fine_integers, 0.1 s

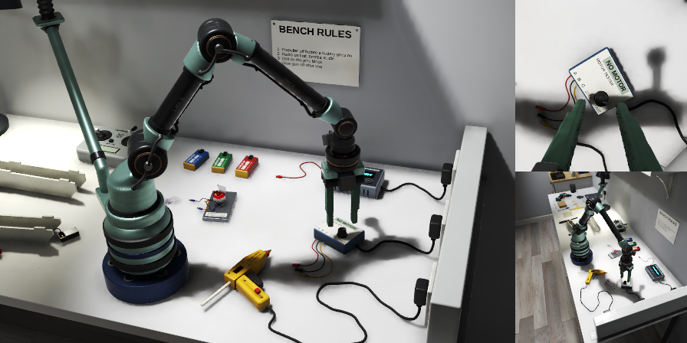R 403 -121 75, 0 0 -100, 96 -29 0, 40. Camera -241 -1143 995, 34 76 -55, 90 -44 -5
40270,-12100,7538,25200,18730,21,4035

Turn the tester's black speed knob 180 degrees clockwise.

40290,-12106,10951,25206,18735,11,4035
